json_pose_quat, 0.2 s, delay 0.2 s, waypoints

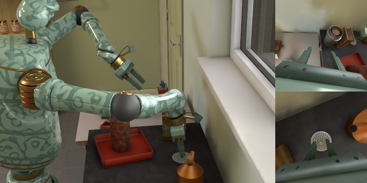R 583 -272 39, 15 -6 -99, -33 -94 1, 32. L 530 77 186, 62 -33 -71, -47 -88 0, 61. Base. Camera 90 -1549 885, 23 89 -40, 96 -27 -5
{"right": {"position": [0.583, -0.272, 0.039], "rotation": [0.018, 0.983, -0.166, 0.080], "gripper": 0.032}, "left": {"position": [0.530, 0.077, 0.186], "rotation": [0.091, 0.898, -0.224, 0.369], "gripper": 0.061}, "base": [0.000, 0.000, 0.000]}

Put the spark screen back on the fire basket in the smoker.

{"right": {"position": [0.584, -0.271, 0.026], "rotation": [0.018, 0.982, -0.168, 0.083]}, "left": {"rotation": [0.090, 0.898, -0.220, 0.370]}, "base": [0.001, 0.000, -0.001]}
